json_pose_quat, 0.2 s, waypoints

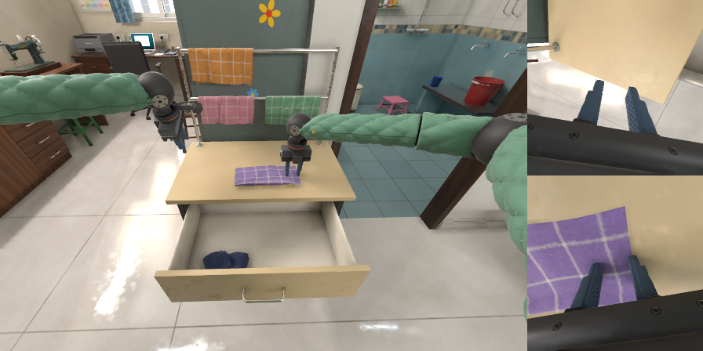R 830 -116 814, 0 3 -100, 6 -100 -3, 36. L 776 275 993, 39 1 -92, -92 -3 -39, 30. Base. Head 0 39. Camera 149 2 1362, 77 0 -64, 0 -100 0
{"right": {"position": [0.830, -0.116, 0.814], "rotation": [0.015, -0.999, -0.032, 0.000], "gripper": 0.036}, "left": {"position": [0.776, 0.275, 0.993], "rotation": [0.144, -0.703, 0.682, -0.138], "gripper": 0.030}, "base": [0.000, 0.000, 0.000], "head": [0.002, 0.680]}

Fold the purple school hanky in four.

{"right": {"position": [0.830, -0.116, 0.811], "rotation": [0.015, -0.999, -0.032, 0.001], "gripper": 0.032}}
